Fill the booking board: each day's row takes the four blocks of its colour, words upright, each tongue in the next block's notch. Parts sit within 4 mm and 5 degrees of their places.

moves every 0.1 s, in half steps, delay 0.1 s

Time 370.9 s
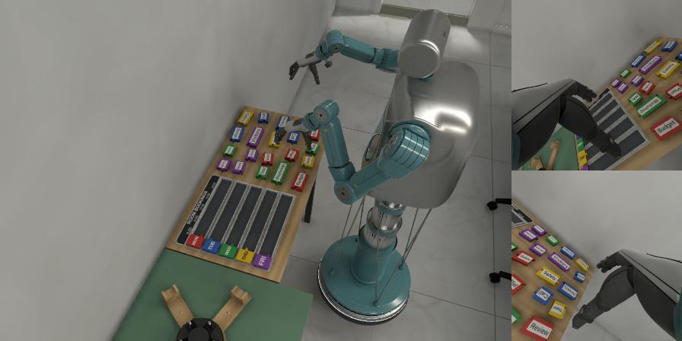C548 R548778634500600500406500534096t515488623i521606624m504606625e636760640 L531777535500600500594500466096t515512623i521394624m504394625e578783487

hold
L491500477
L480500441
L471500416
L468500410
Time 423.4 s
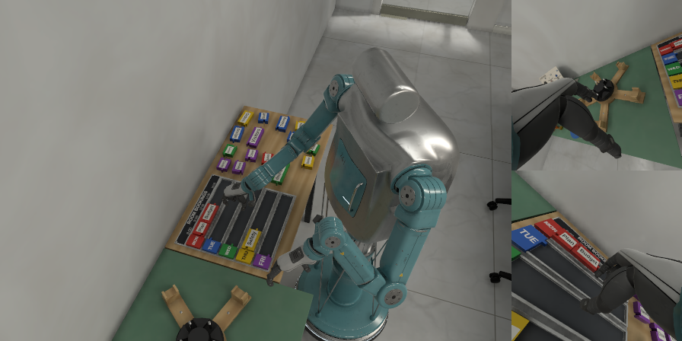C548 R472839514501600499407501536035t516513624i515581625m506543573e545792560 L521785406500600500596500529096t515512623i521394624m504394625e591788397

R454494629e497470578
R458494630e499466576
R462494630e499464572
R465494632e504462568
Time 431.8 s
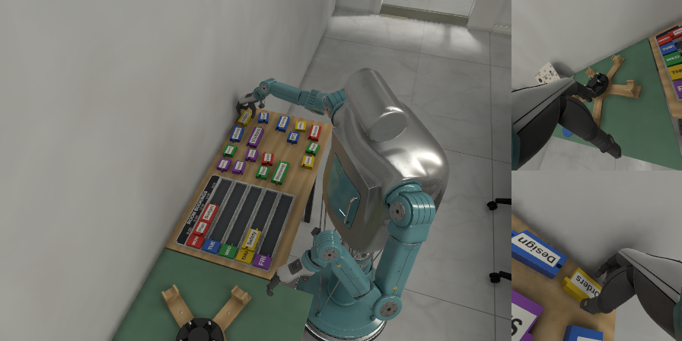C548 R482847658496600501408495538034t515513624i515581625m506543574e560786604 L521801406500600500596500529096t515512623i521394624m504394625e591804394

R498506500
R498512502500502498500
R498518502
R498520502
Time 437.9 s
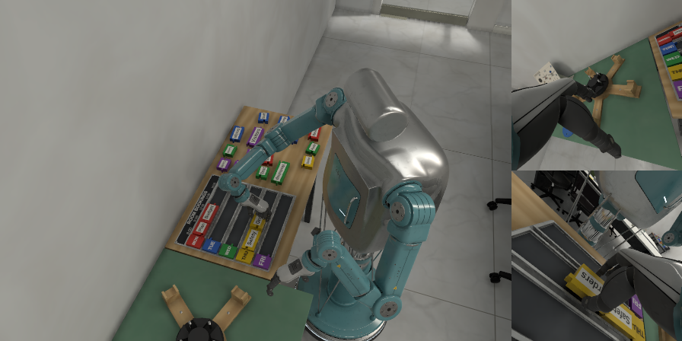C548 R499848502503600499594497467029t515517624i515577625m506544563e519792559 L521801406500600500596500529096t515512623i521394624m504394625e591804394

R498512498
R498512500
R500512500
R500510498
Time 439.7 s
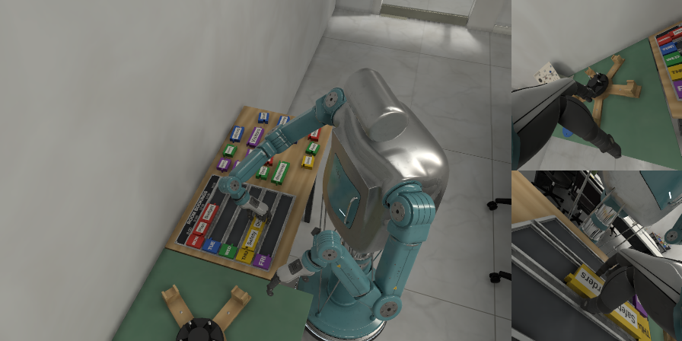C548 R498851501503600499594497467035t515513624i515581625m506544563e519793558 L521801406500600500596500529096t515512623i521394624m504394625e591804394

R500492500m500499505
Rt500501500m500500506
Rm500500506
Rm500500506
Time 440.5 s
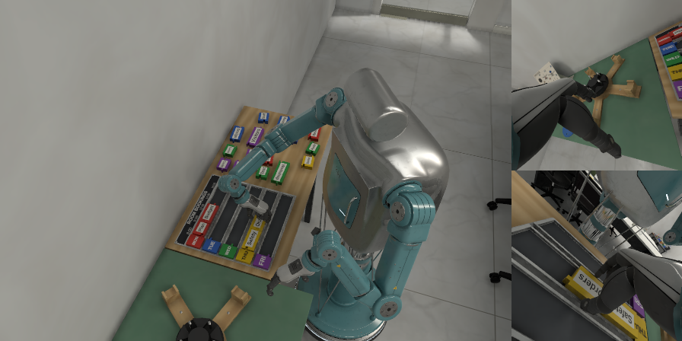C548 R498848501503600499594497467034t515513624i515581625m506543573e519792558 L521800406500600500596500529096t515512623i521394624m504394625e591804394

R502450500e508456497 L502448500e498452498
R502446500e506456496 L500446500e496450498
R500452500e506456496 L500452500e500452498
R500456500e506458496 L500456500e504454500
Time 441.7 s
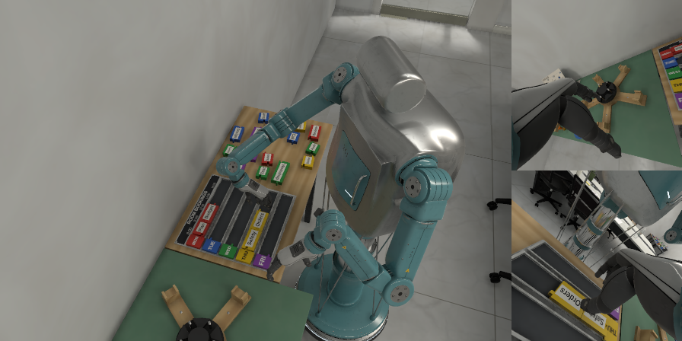C548 R499825501503600499594497467035t515513624i515581625m506543574e522769554 L521777406500600500596500529096t515512623i521394624m504394625e593778394

hold
hold
R513506519
R525518540500498500500
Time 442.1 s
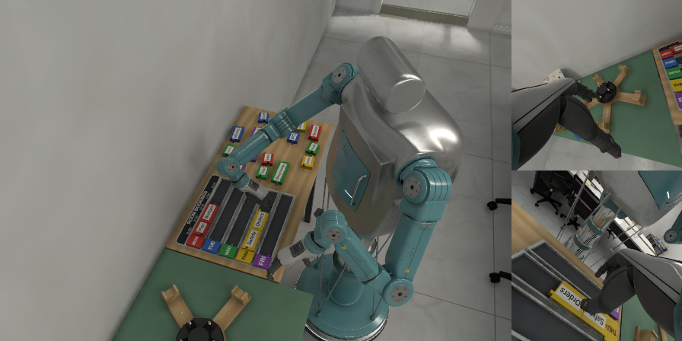C548 R499825502503600499594497467035t515513624i515581625m506543574e523769556 L521777406500600500596500529096t515512623i521394624m504394625e593778394

R546530569
R560536588500496500500
R568538601500496502500
R568534603
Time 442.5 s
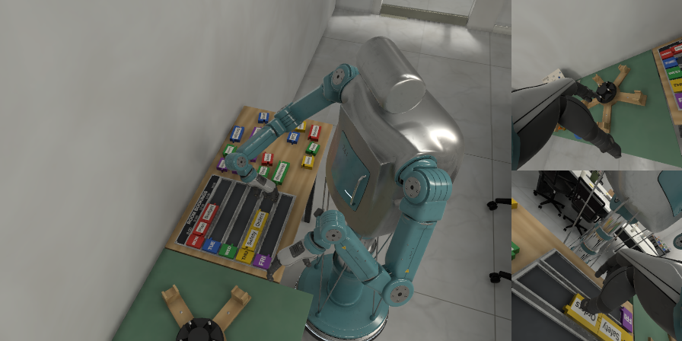C548 R507831514502600499595497468035t515513624i515581625m506543574e530772568 L521777406500600500596500529096t515512623i521394624m504394625e593778394

R570530603500498500500
R570526603500496500500
R571522605500496500500
R571518605500496500500
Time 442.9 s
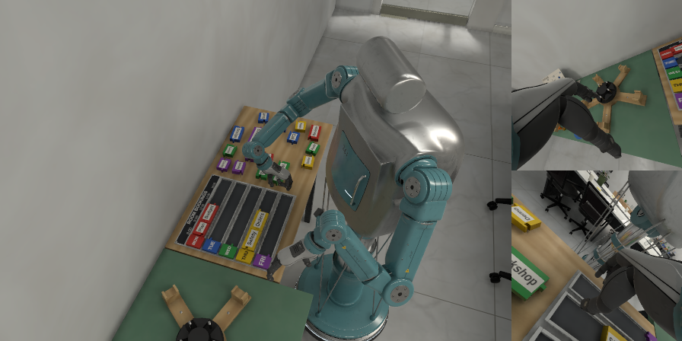C548 R524838539501600499596499471035t515513624i515581625m506543574e546767593 L521777406500600500596500529096t515512623i521394624m504394625e593778394

R569514605
R569510605502496500500
R571510605
R570514603500496500500
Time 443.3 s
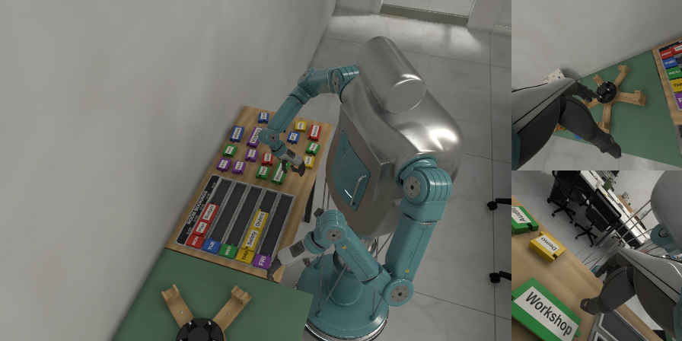C548 R537840558501600499596499473035t515513624i515581625m506543574e553758605 L521777406500600500596500529096t515512623i521394624m504394625e593778394

R564522596
R555528584500498500500
R540526561
R526518538502498500500
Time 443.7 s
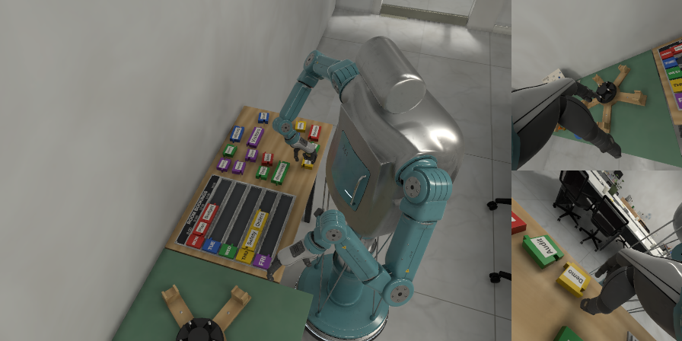C548 R551846580500600499597500475035t515513624i515581625m506543574e559744615 L521777406500600500596500529096t515512623i521394624m504394625e593778394

R513508517
R504502506
R500500500500500500500
hold
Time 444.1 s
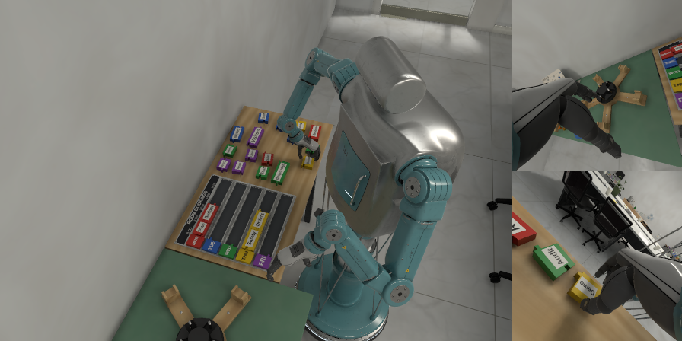C548 R554847583500600500597500475035t515513624i515581625m506543574e559743615 L521777406500600500596500529096t515512623i521394624m504394625e593778394

hold
R500506500
R500514500
R500520500
R500520498
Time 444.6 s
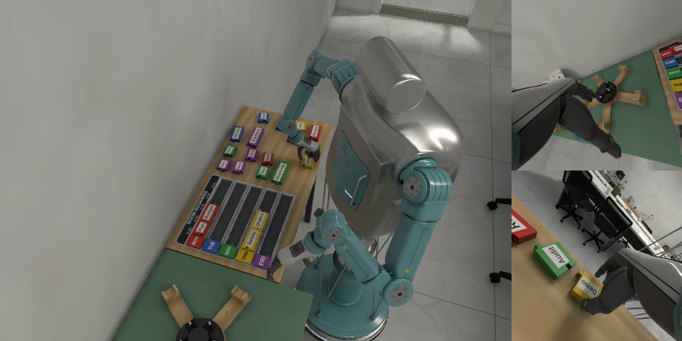C548 R554849583500600500597500475035t515513624i515581625m506543574e560745614 L521777406500600500596500529096t515512623i521394624m504394625e593778394

R500518500
R500516500
R500510500
hold
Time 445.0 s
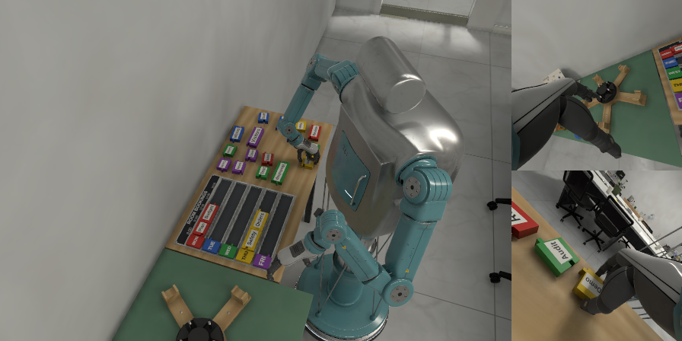C548 R554853583500600500597500475035t515513624i515581625m506543574e561749613 L521777406500600500596500529096t515512623i521394624m504394625e593778394

R500500500
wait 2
Rt500505500i500495500
hold
Ri500495500
Rt500502500
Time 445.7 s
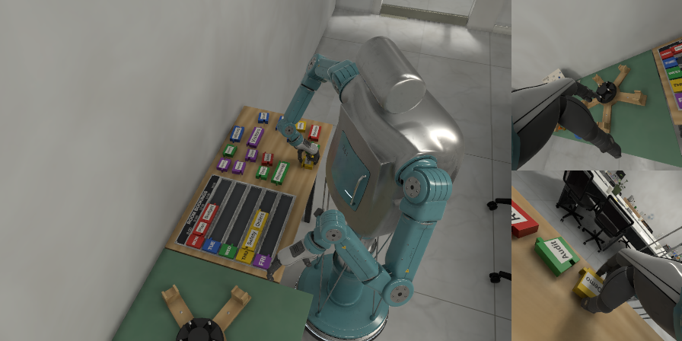C548 R554853583500600500597500475030t515515624i515578625m506543574e561749613 L521777406500600500596500529096t515512623i521394624m504394625e593778394

Rt501507499i501492499m500500498
Rt501514498i502487498m500500497
R500488500t501515498i502485498m500500497
R500466500t501516498i502484498m500500497
R494452494m500500497
R485454481500502500500m500500497
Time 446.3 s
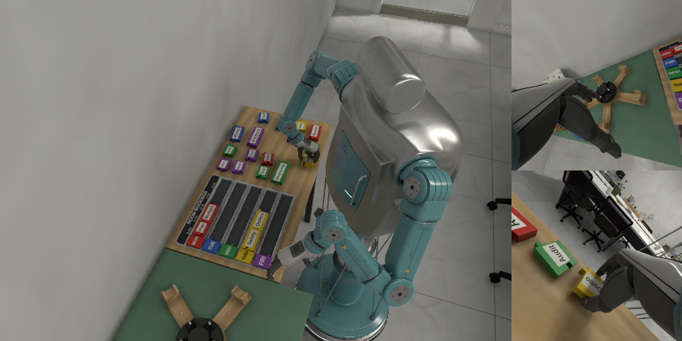C548 R554848583500600500597500475028t515517624i516576626m506544571e560746614 L521777406500600500596500529096t515512623i521394624m504394625e593778394

R469464458m500500497
R448472433500502500500
R433482414500504500500m500500497
R428490407
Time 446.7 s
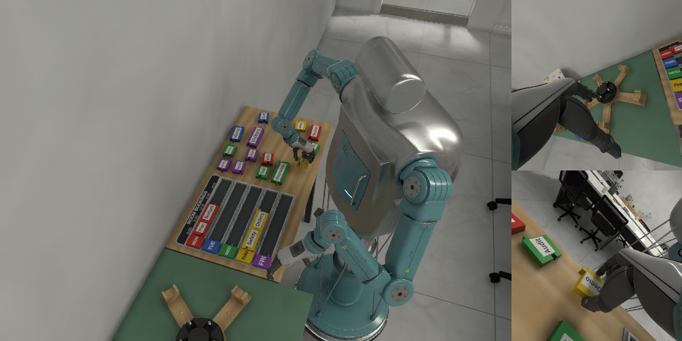C548 R546841572500600500597500474028t515517624i516576626m507544567e557745614 L521777406500600500596500529096t515512623i521394624m504394625e593778394

R428498405500504500500m500500497
R428500405500504500500
R428500405500504500500
R428500405m500501498
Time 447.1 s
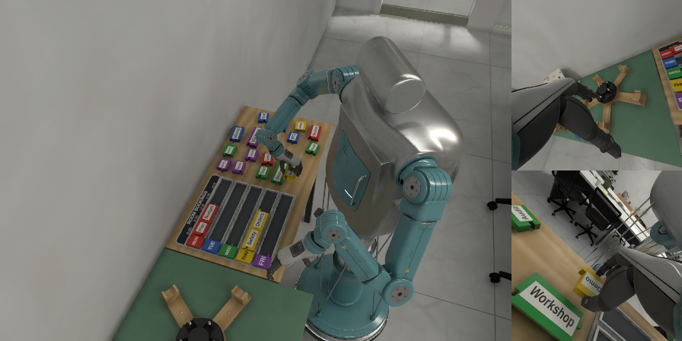C548 R530841553500600500596500471028t515517624i516576626m507544564e551761602 L521777406500600500596500529096t515512623i521394624m504394625e593778394

R428502405500504500500
R428504405
R432508409500504502500
R437512418
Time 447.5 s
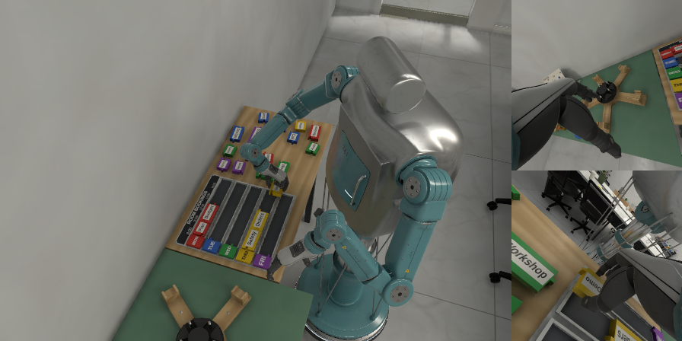C548 R513842530501600500595499469029t515517624i516576626m507545562e537772579 L521777406500600500596500529096t515512623i521394624m504394625e593778394

R448512435500502502500
R465510454
R482506475
R493502492
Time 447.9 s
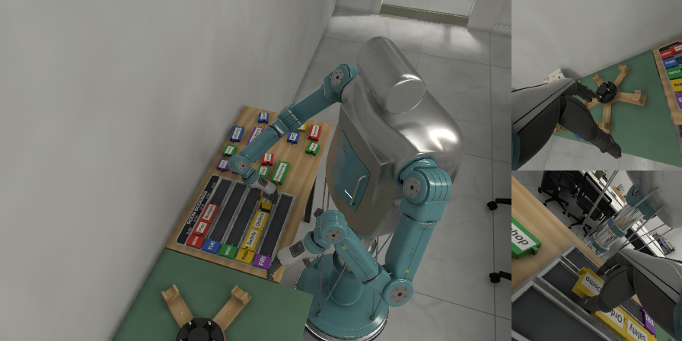C548 R505843520500600500595500468029t515517624i516576626m507545562e532773568 L521777405500600500596500529096t515512623i521394624m504394625e593778394

hold
R500500500
hold
R500500500500502500500
R500502498498502500500
R500506498498502500500
